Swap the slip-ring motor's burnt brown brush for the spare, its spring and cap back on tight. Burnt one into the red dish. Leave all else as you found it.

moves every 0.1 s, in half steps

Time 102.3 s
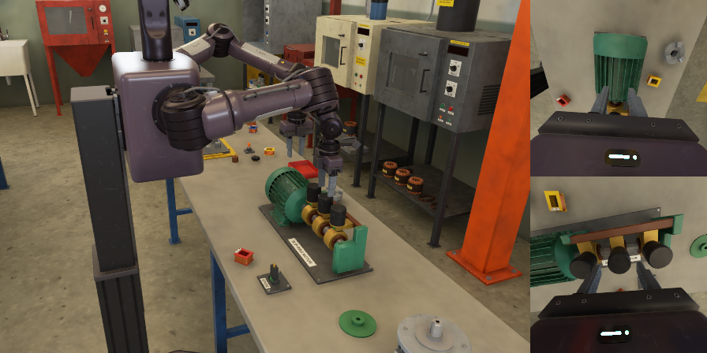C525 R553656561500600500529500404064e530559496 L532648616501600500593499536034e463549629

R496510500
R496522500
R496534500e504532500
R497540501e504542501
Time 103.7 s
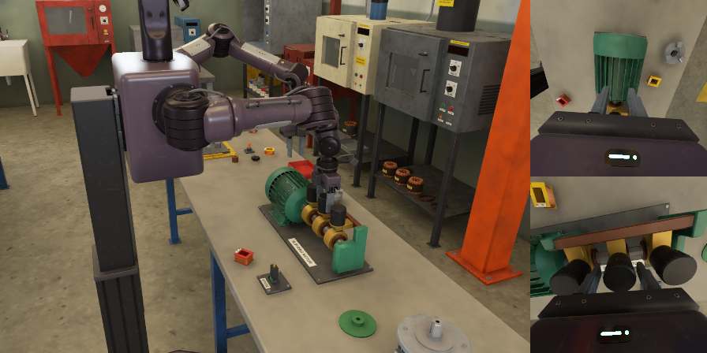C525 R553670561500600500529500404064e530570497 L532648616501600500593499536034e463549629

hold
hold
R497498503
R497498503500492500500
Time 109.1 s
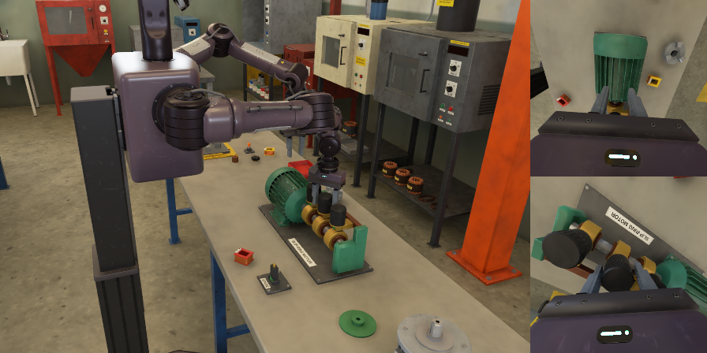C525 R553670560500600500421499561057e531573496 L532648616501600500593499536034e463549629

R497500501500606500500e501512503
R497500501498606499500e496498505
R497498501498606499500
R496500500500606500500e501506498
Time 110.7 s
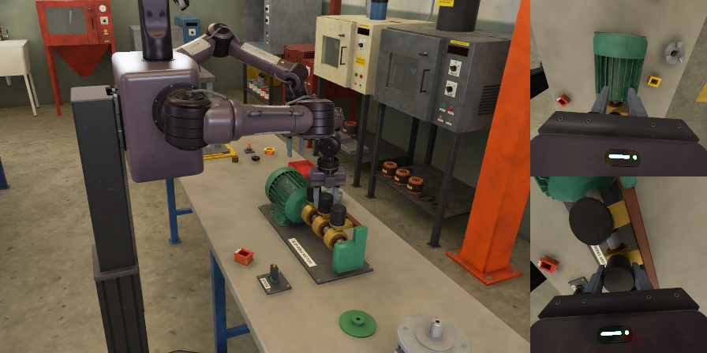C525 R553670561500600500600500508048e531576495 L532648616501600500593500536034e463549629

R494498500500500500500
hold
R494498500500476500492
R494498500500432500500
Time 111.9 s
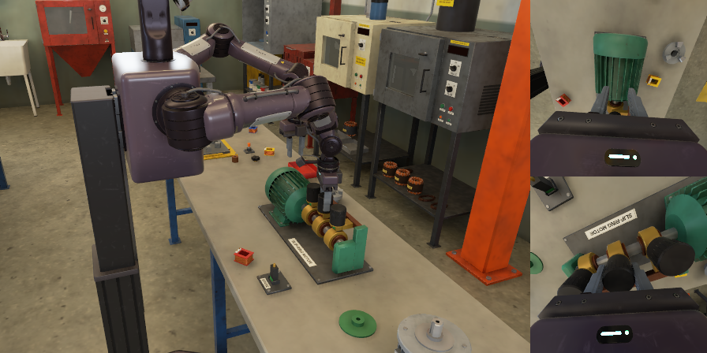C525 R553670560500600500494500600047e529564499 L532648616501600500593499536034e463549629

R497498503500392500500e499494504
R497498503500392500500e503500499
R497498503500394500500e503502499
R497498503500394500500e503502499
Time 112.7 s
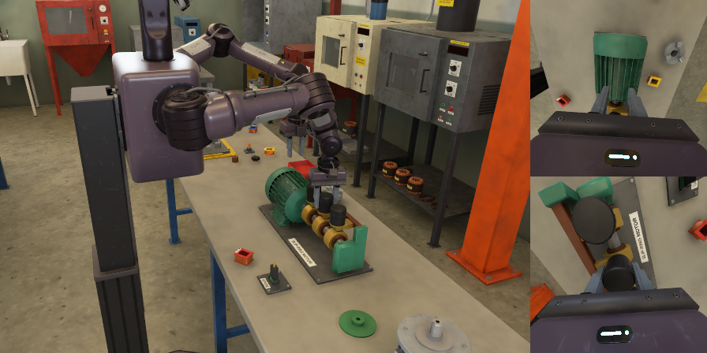C525 R553670560500600500402500478047e529563500 L532648616501600500593500536034e463549629

R494498504502392501500e500500500
R494498504500394500500
R492498503500394500500e491482512
R492498503502392501500
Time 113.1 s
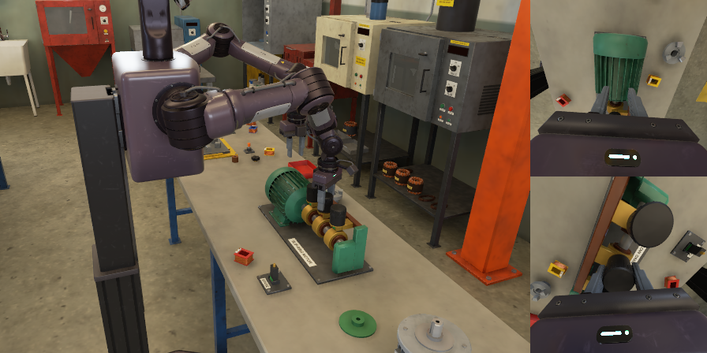C525 R553670560500600500448500414047e528560501 L532648616501600500593500536034e463549629

R492498503500416500510
R492498503500460500509
hold
hold
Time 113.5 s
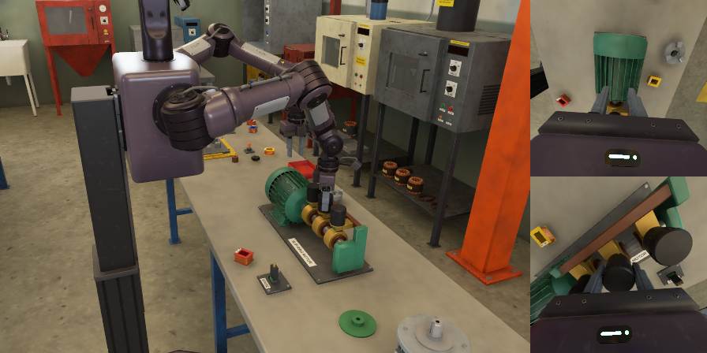C525 R553670560500600500485500401057e526557503 L532648616501600500593500536034e463549629

hold
hold
hold
hold
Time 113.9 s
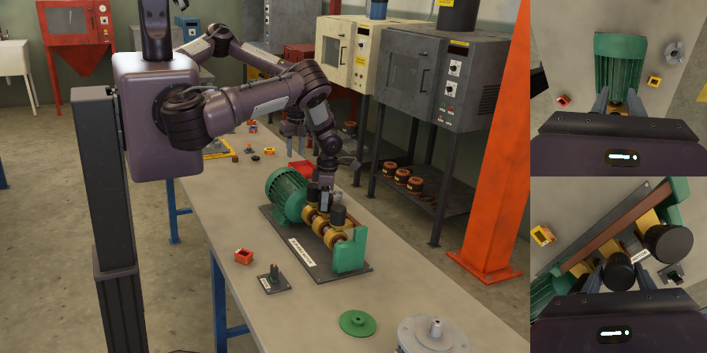C525 R553670561500600500484500401056e526557502 L531648617501600500593499536034e463549629

hold
hold
R497500501500544500500
R497500501500590500500
R498500499500606500500
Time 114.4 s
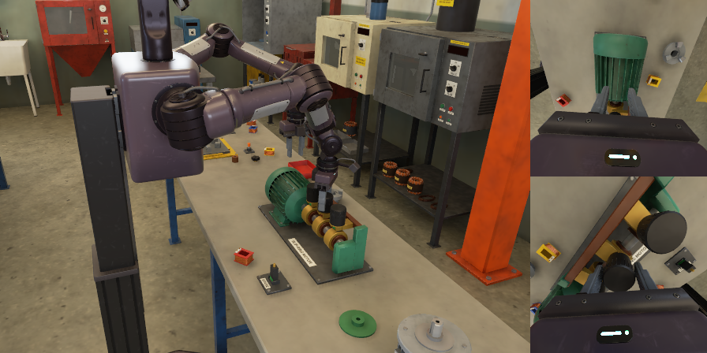C525 R553670561500600500453500412056e528560501 L532648616501600500593499536034e463549629

R498498499500606500500
R497498501500606500500
R497500501500608500500
R496500500500608500500
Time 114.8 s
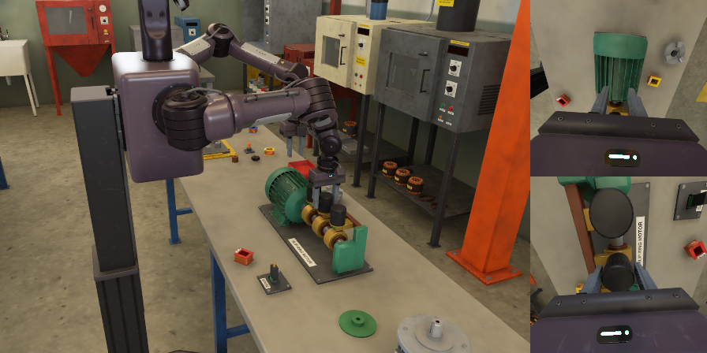C525 R553670560500600500404500474056e530566498 L532648616501600500593499536034e463549629

R497500501500608500500
R497500501500606500500
R497500501498606499500
R496498500498606499500
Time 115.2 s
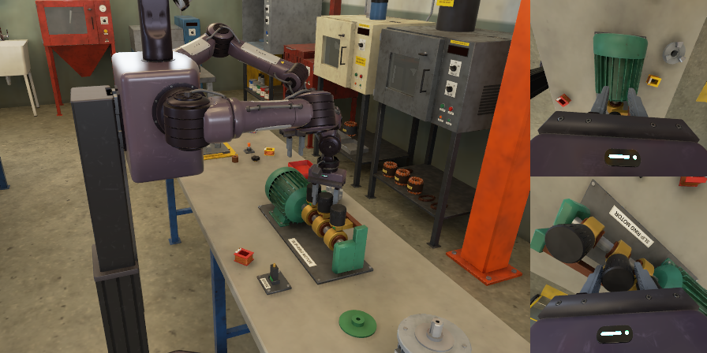C525 R553670560500600500415500552056e531573496 L532648616501600500593499536034e463549629

R496498500500606500500e502514501
R498500499500606500500e500502500
R497500501500608500500e499502502
R497500503500608500500e499502504
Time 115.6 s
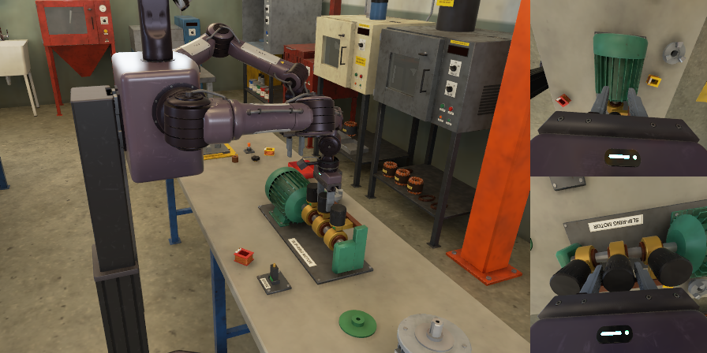C525 R553670560500600500479500598056e531574495 L532648616501600500593499536034e463549629

R497498501500606500500e500500504
R496500500500606500500e500502500
R496500500500608500500e500502500
R497498501500608500500e500502504
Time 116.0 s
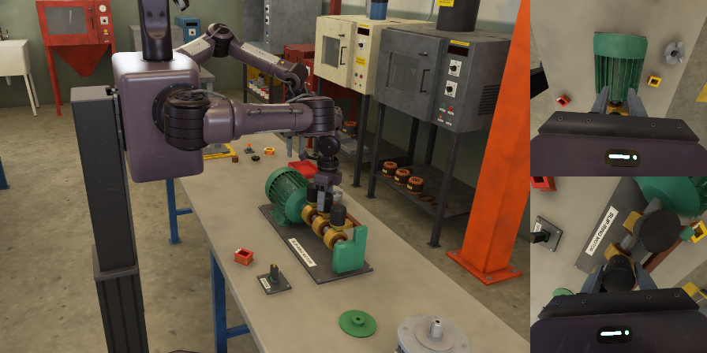C525 R553670560500600500548500588056e531574495 L532648616501600500593499536034e463549629

R497498501500606500495e500502504
R496500500500606500500e500502500
R496500500500600500500e500502500
R498500499500562500500
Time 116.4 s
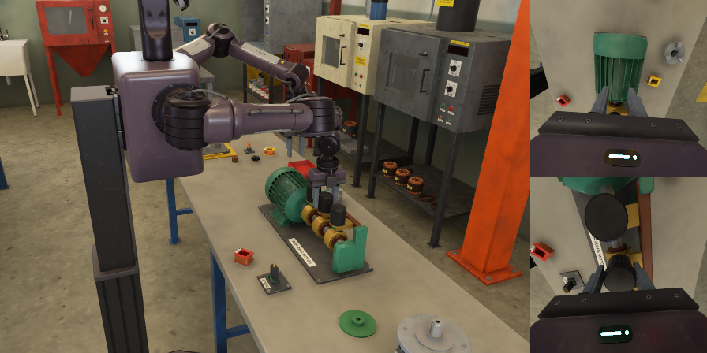C525 R553670561500600501596500526052e531574495 L532648616501600500593499536034e463549629

R498500499500522500500
hold
R497498501500500500488
hold
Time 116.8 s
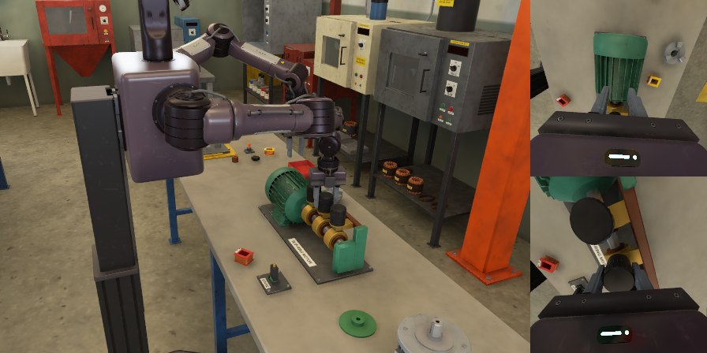C525 R553670560500600501600500508048e531575495 L532648616501600500593500536034e463549629

hold
hold
R494498500498492499492
R494498500498454499500
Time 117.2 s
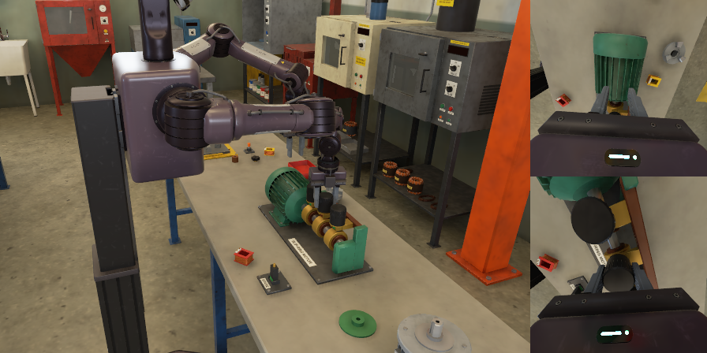C525 R553670560500600501599500514047e531575495 L532648616501600500593500536034e463549629

R494498500500414500500
R494498500498394499500e495470513
R496498500498390499500
R496498500500392500500
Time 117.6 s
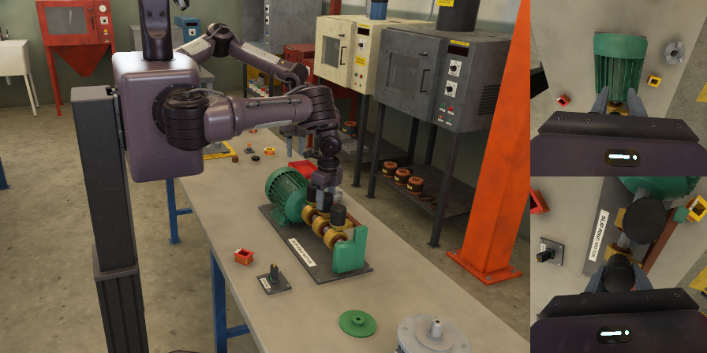C525 R553670560500600500561500579047e530569497 L532648616501600500593499536034e463549629

R495498502500392500500
R495498502500392500500
R495498502500392500500
R495498502501392498500e495484507
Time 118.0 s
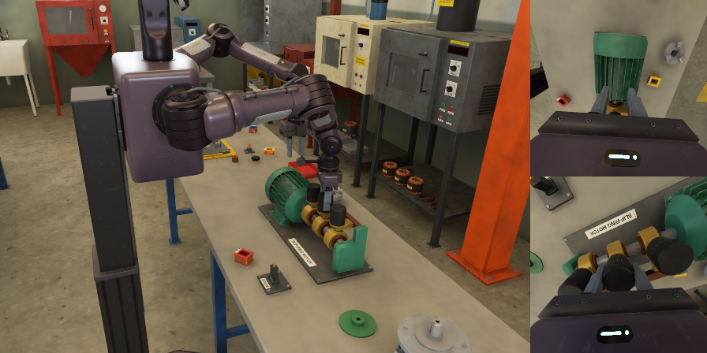C525 R553670560500600500484500599047e529564499 L532648616501600500593499536034e463549629

R495498502501392498500e496494505
R495498502500392500500e499502502
R495498502501394498500e500502500
R495498502501394498500e500500500
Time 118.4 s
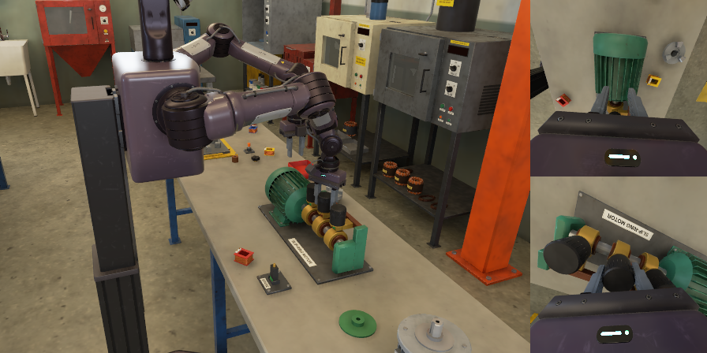C525 R553669560500600500417500556047e529563499 L532648616501600500593500536034e463549629

R495498502500392500500e499500502
R494498504500392500500e503502499
R494498504500392500500e503502499
R494498504502392501500e500502500
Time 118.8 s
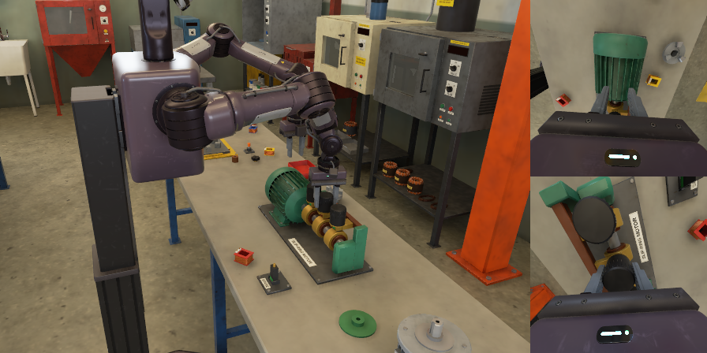C525 R553669560500600500402500478047e529563499 L532648616501600500593499536034e463549629

R494498504502392501500e500502500
R494498504500392500500e499506502
R492498503502394501500
R492498503502394501500
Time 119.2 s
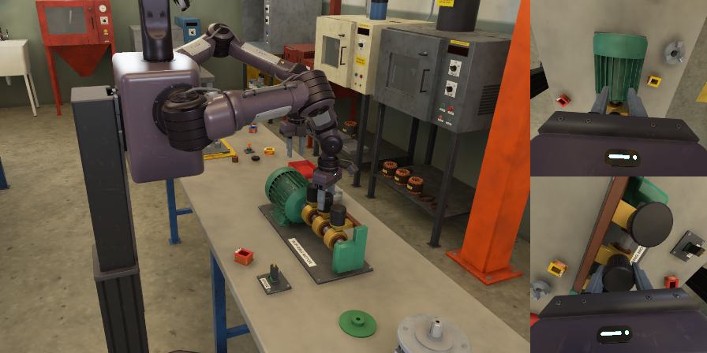C525 R553669560500600500449500414048e528562500 L532648616500600500593500536034e463549629

R492498503500400500510
R492498503500438500509
R492498503500478500500
hold
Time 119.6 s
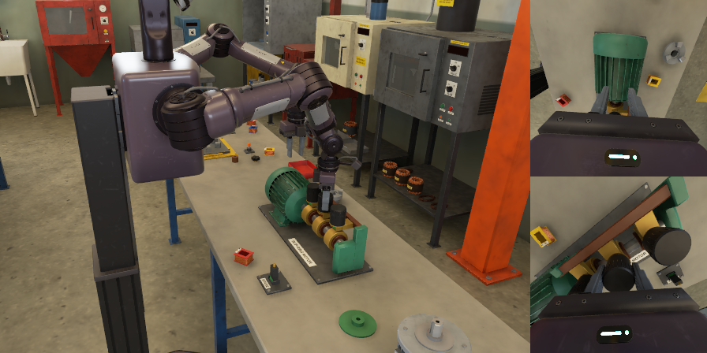C525 R553669560500600500485500401049e527558502 L532648616500600500593500536034e463549629

hold
hold
hold
hold
hold
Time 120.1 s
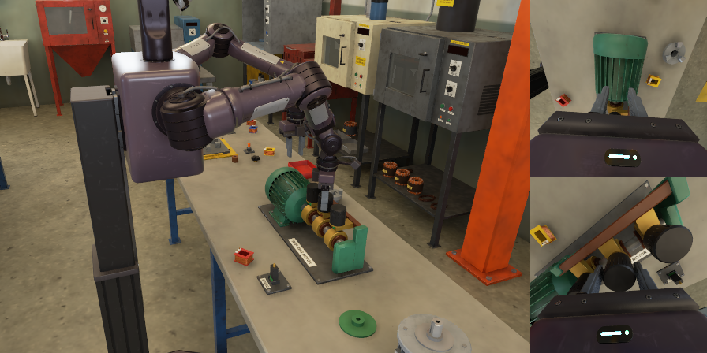C525 R553669561500600500484500401056e527558502 L532648616501600500593499536034e463549629

hold
hold
R497500501500546500500
R497500501500590500500
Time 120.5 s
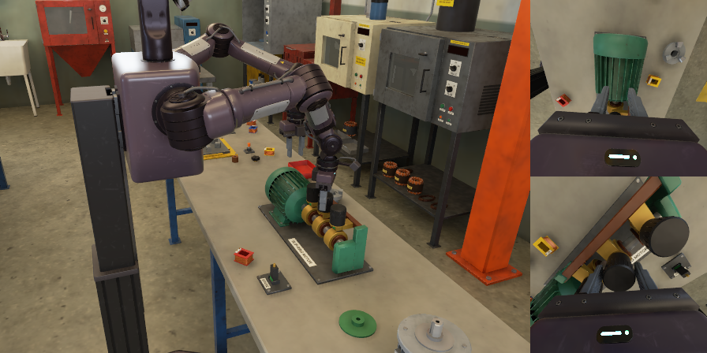C525 R553669561500600500461500408056e527559501 L531648616501600500593499536034e463549629

R498500499500606500500
R498500499500606500500
R497498501500606500500
R496498500500606500500
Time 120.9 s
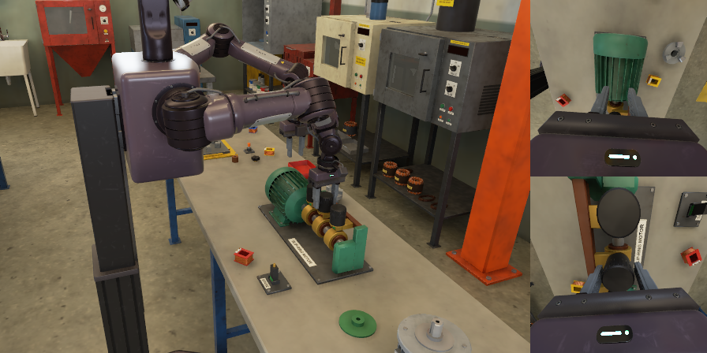C525 R553669560500600500411500455056e530565498 L532648616501600500593499536034e463549629

R497500501500606500500
R497500501500608500500
R497500501500608500500
R497498501498606499500
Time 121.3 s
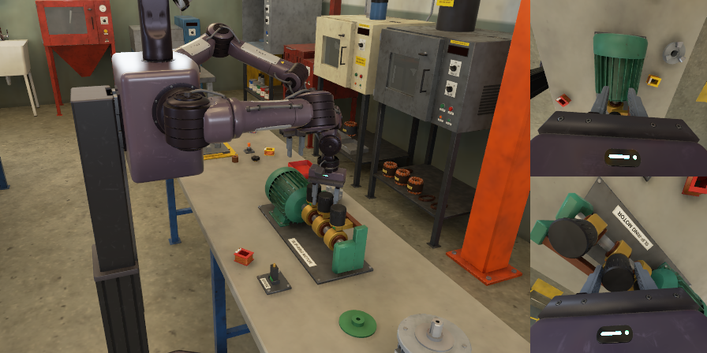C525 R553669560500600500410499543056e531572496 L532648616501600500593499536034e463549629

R496500500498606499500e498518499
R496500500500606500500e501506498
R497498501500606500500e500502500
R497498501500608500500e500502500
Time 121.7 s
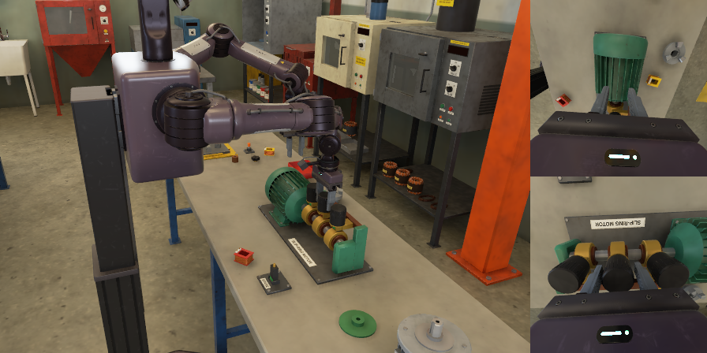C525 R553669560500600500469500595056e531574495 L532648616501600500593499536034e463549629

R497500501500608500500e500498504
R497500501500606500500
R497498501498606499500e498502506
R497500501498606499500e496496505
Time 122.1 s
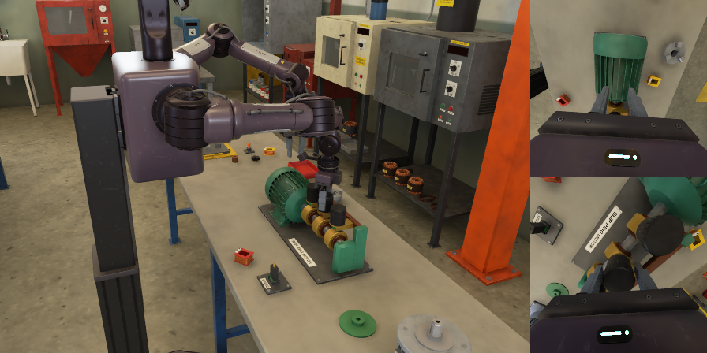C525 R553669560500600500548500588056e531574495 L532648616501600500593499536034e463549629

R497500501500608500500e500504500
R496500500500608500495e500502500
R497498501500608500500e499500502
R497498501500600500500e499500502
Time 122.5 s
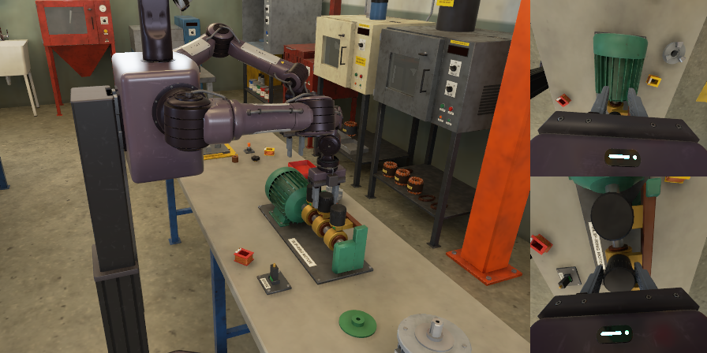C525 R553669561500600500597500526051e531574495 L532648616501600500593499536034e463549629

R497500501500562500500
hold
hold
R496498500500500500486
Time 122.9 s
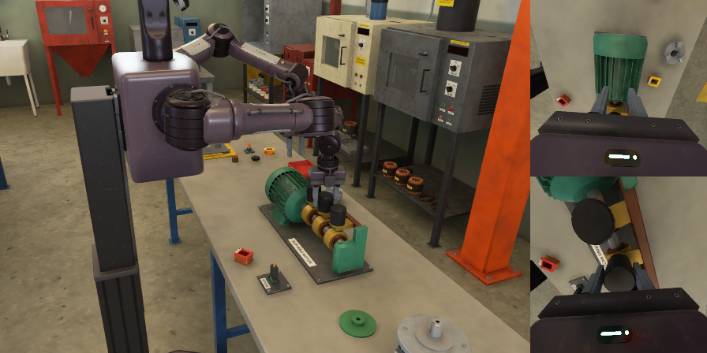C525 R553669561500600500600500508051e531574495 L532648616501600500593499536034e463549629

hold
R494498500
hold
R494498500500492500500
R494498500500454500500
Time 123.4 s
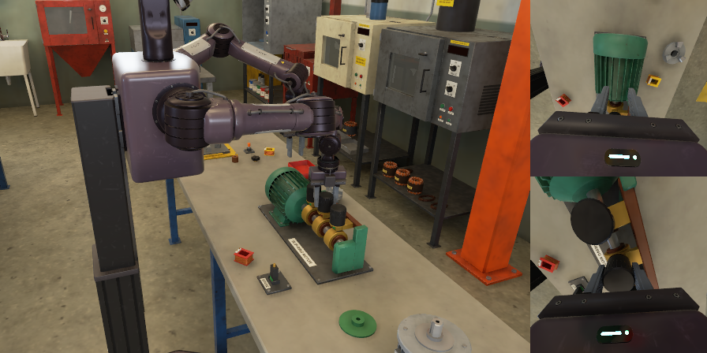C525 R553669561500600500600500510048e531574495 L532648617501600500593500536034e463549629

R494498500500414500500
R494498500500394500500
R496498500500390500500
R496496500500392500500e498468512
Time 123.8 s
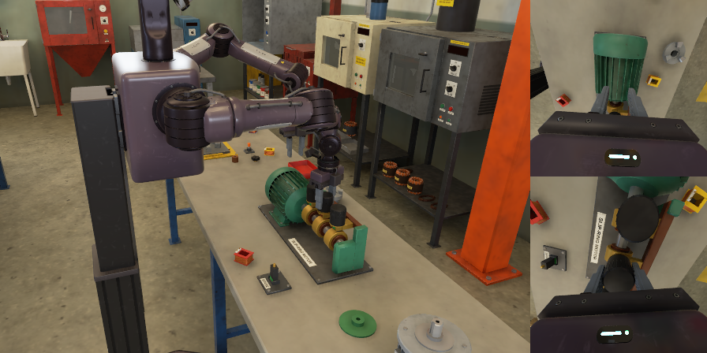C525 R553669561500600500576500566048e531570496 L532648616501600500593499536034e463549629

R496496500500392500500
R496496500500392500500
R497496501500394500500
R497496501500392500500e495482509
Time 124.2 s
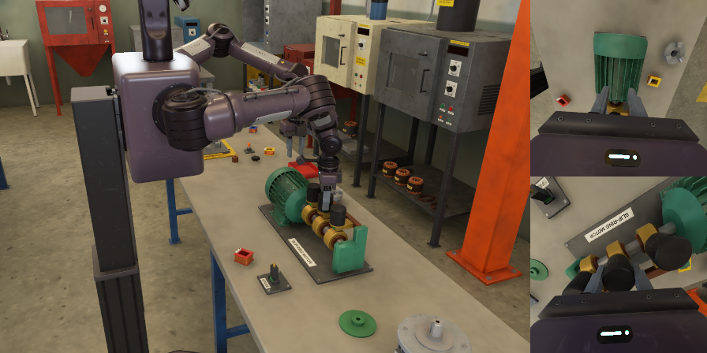C525 R553669560500600500494500600048e529563499 L532648616501600500593500536034e463549629

R497496503501394498500e499492502
R497496503501394498500e500500500
R497494503500392500500e499500502
R497494503500392500500e499498502
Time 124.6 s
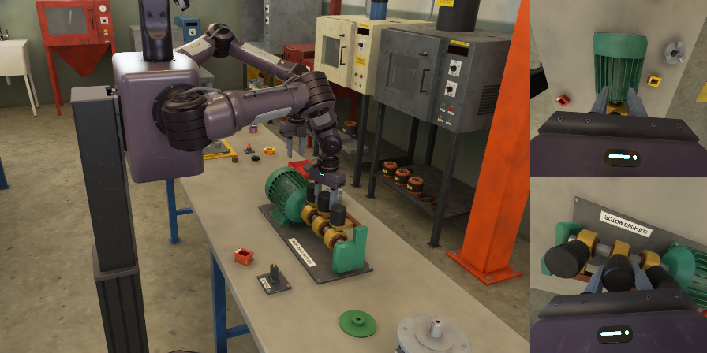C525 R553669560500600500430500571048e529562499 L532648616500600500593500536034e463549629

R496494505501394498500e500502500
R496494505502394501500e500500500
R494494504502392501500e501496498
R494494504502392501500e500500500
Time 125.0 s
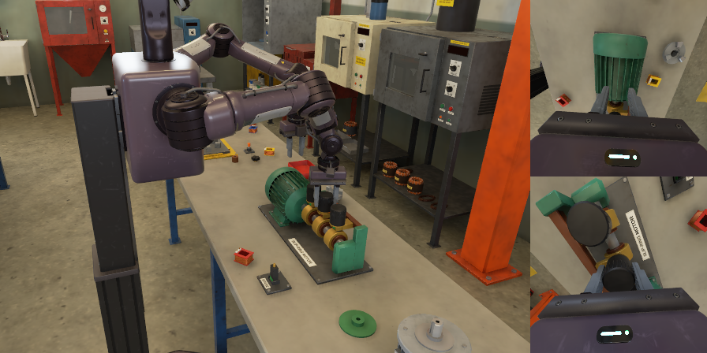C525 R553669560500600500401500488048e529562500 L532648616501600500593500536034e463549629

R494494504502392501500e500500500
R493494506502392501500e500498500
R492492505502394501500
R492492505502394501500
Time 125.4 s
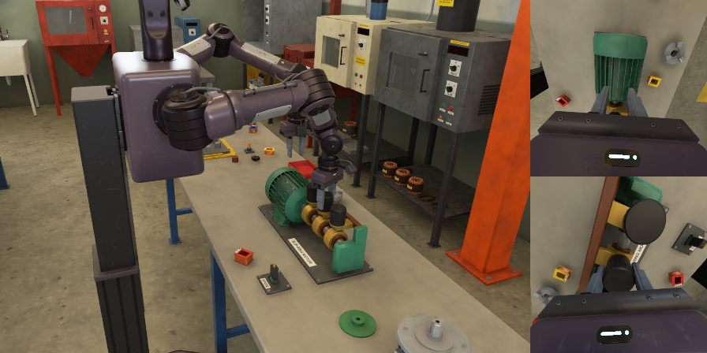C525 R553669560500600500440500420048e528560500 L532648616500600500593500536034e463549629

R492492503500400500500
R492488503500436500500
R492488503
R498488499
